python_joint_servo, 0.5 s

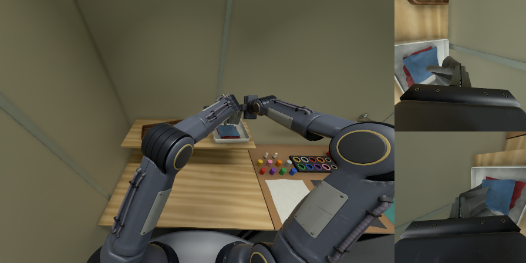R joints 2 24 4 84 -32 20 -76, 680 -250 440, 81 7 -57, -58 0 -82, 2. L joints -48 58 -17 53 -44 41 -32, 681 -141 440, 82 -7 -58, 58 0 82, 2. Torso joints 595. Base. Head 0 42. Camera 57 -2 835, 74 0 -67, 0 -100 0
right.servo_j([0.029, 0.422, 0.074, 1.459, -0.559, 0.342, -1.332])
right.gripper.move(0.002)
left.servo_j([-0.840, 1.005, -0.300, 0.930, -0.768, 0.712, -0.566])
left.gripper.move(0.002)
torso.move(0.595)
base.move(0.000, 0.000, 0.000)
head.move(-0.001, 0.735)

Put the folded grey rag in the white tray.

right.servo_j([0.051, 0.600, 0.094, 1.261, -0.564, 0.307, -1.364])
right.gripper.move(0.001)
left.servo_j([-0.725, 1.164, -0.269, 0.674, -0.752, 0.698, -0.653])
left.gripper.move(0.000)
head.move(-0.001, 0.736)
